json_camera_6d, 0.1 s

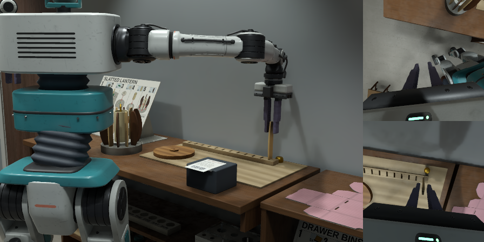R 325 30 1642, 0 98 19, 74 13 -66, 23. L -613 -149 1661, 0 98 19, 92 8 -38, 30. Base. Camera 482, 0 -98 -19
{"right": {"position": [0.325, 0.030, 1.642], "rotation": [0.669, -0.138, 0.730, 0.743, 0.127, -0.657], "gripper": 0.023}, "left": {"position": [-0.613, -0.149, 1.661], "rotation": [0.388, -0.179, 0.904, 0.922, 0.075, -0.380], "gripper": 0.030}, "base": [0.000, 0.000, 0.000]}

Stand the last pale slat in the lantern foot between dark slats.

{"right": {"position": [0.324, 0.030, 1.643], "rotation": [0.669, -0.139, 0.730, 0.743, 0.128, -0.657], "gripper": 0.000}, "left": {"position": [-0.613, -0.149, 1.660], "rotation": [0.388, -0.179, 0.904, 0.922, 0.075, -0.381], "gripper": 0.030}, "base": [0.000, 0.000, 0.000]}
